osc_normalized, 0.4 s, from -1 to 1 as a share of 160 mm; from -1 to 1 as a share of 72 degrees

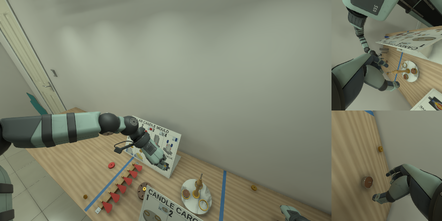R 350 -513 77, -9 -36 -93, 97 -25 1, 42, tips 13 2 104, 13 77 105, 5 36 62, -8 34 55. L 419 57 330, 28 -23 -93, 65 76 0, 33, tips 13 -8 105, 13 -70 105, 5 -36 62, -8 -34 55. Base. Camera 143 6 748, 86 7 -51, 8 -100 0

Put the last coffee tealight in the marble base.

[0.006, -0.007, -0.199, -0.006, 0.000, -0.007, 0.21, -0.001, 0.046, 0.000, 0.000, -0.039, 0.000, 0.000, 0.000, 0.000, 0.000, 0.000, 0.000, 0.000, 0.000, 0.000, 0.000, 0.000, 0.000, 0.18, 0.000, 0.000, 0.000, 0.000, 0.000, 0.000, 0.000, 0.000, 0.000, 0.000, 0.000, 0.000, 0.000, 0.000, 0.000]
